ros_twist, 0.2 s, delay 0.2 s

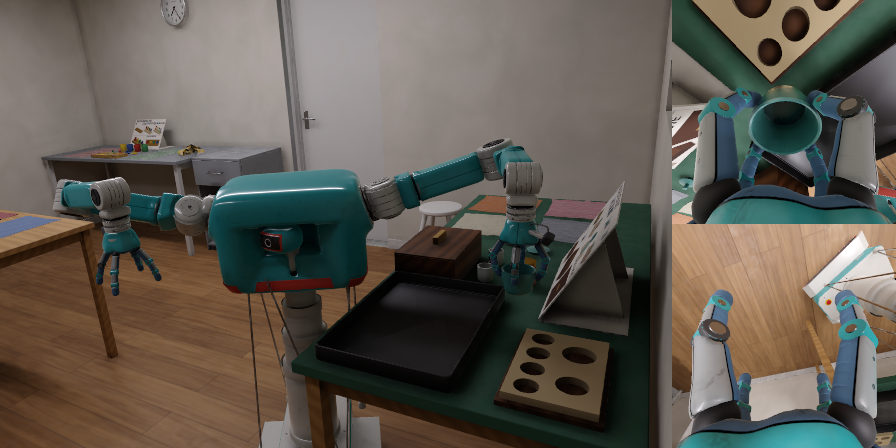R 307 -373 180, 0 0 -100, 0 100 0, 126, tips 0 -73 123, 72 0 123, 0 72 123, -72 0 123. L 386 541 168, 0 -2 -100, 90 -43 1, 66, tips 0 42 123, 40 0 123, 0 -37 123, -38 0 123. Base. Camera 1444 205 635, -95 -5 -29, -3 100 -8

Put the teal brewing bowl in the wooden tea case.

right_twist: {linear: {x: 0.003, y: 0.000, z: -0.001}, angular: {x: 0.00, y: 0.00, z: 0.00}}
right_gripper: {position: 0.126}
right_thumb: {thumb_x: 0.000, thumb_y: 0.000, thumb_z: 0.000}
right_index: {index_x: 0.000, index_y: 0.000, index_z: 0.000}
right_middle: {middle_x: 0.000, middle_y: 0.000, middle_z: 0.000}
right_ring: {ring_x: 0.000, ring_y: 0.000, ring_z: 0.000}
left_twist: {linear: {x: 0.115, y: 0.085, z: -0.045}, angular: {x: 0.04, y: 0.00, z: -0.61}}
left_gripper: {position: 0.051}
left_thumb: {thumb_x: 0.000, thumb_y: 0.000, thumb_z: 0.000}
left_index: {index_x: 0.000, index_y: 0.000, index_z: 0.005}
left_middle: {middle_x: 0.000, middle_y: 0.000, middle_z: 0.000}
left_ring: {ring_x: 0.000, ring_y: 0.000, ring_z: 0.005}
cmd_vel: {linear: {x: 0.000, y: 0.000}, angular: {z: 0.00}}
